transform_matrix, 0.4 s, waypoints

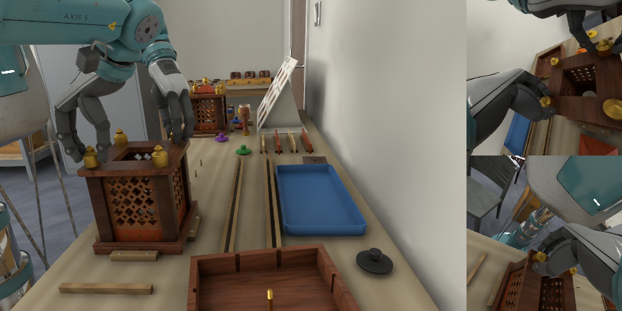R 319 -51 1001, 0 0 -100, -96 30 0, 27, tips 15 26 124, 24 68 126, 7 68 126. L 426 62 999, -1 1 -100, -66 75 1, 27, tips 15 -26 124, 24 -68 125, 6 -68 125. Base. Camera 590 -494 1153, -9 94 -34, 100 8 -5
right matrix: -0.296 -0.955 0.001 0.319 -0.955 0.296 0.004 -0.051 -0.004 0.000 -1.000 1.001; gripper: 0.027; thumb: 0.015 0.026 0.124; index: 0.024 0.068 0.126; middle: 0.007 0.068 0.126
left matrix: -0.752 -0.660 -0.010 0.426 -0.660 0.751 0.009 0.062 0.001 0.013 -1.000 0.999; gripper: 0.027; thumb: 0.015 -0.026 0.124; index: 0.024 -0.068 0.125; middle: 0.006 -0.068 0.125
base: 0.000 0.000 0.000

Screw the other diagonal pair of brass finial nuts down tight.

right matrix: 0.175 -0.985 0.002 0.318 -0.985 -0.175 0.000 -0.051 0.000 -0.002 -1.000 1.002; thumb: 0.016 0.027 0.125; index: 0.024 0.067 0.126
left matrix: -0.346 -0.938 -0.004 0.429 -0.938 0.346 0.004 0.062 -0.003 0.005 -1.000 1.000; middle: 0.006 -0.067 0.126
